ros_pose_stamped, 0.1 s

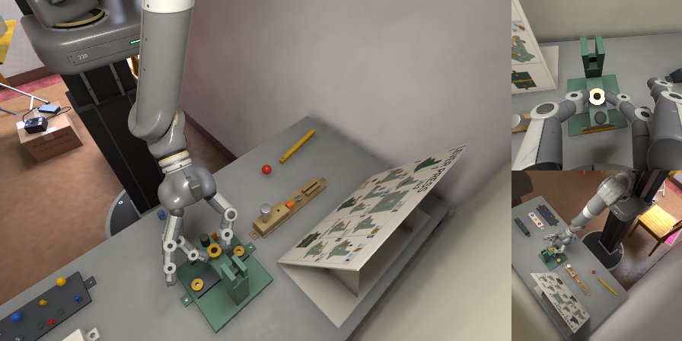R 615 -5 136, 70 -8 -71, -11 -99 0, 24, tips 0 -24 176, 30 95 176, 0 23 178, -30 96 176. Camera 860 -82 667, -51 39 -76, 61 79 0
pose: {position: {x: 0.6152, y: -0.0053, z: 0.1364}, orientation: {x: 0.923, y: -0.052, z: 0.382, w: 0.021}}
gripper: {position: 0.0239}
thumb: {thumb_x: 0.0000, thumb_y: -0.0241, thumb_z: 0.1758}
index: {index_x: 0.0303, index_y: 0.0954, index_z: 0.1761}
middle: {middle_x: 0.0000, middle_y: 0.0231, middle_z: 0.1777}
ring: {ring_x: -0.0303, ring_y: 0.0957, ring_z: 0.1760}

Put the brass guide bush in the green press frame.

pose: {position: {x: 0.6153, y: -0.0052, z: 0.1328}, orientation: {x: 0.923, y: -0.052, z: 0.382, w: 0.021}}
gripper: {position: 0.0088}
thumb: {thumb_x: 0.0000, thumb_y: -0.0143, thumb_z: 0.1722}
index: {index_x: 0.0303, index_y: 0.0957, index_z: 0.1759}
middle: {middle_x: 0.0000, middle_y: 0.0087, middle_z: 0.1726}
ring: {ring_x: -0.0303, ring_y: 0.0962, ring_z: 0.1759}
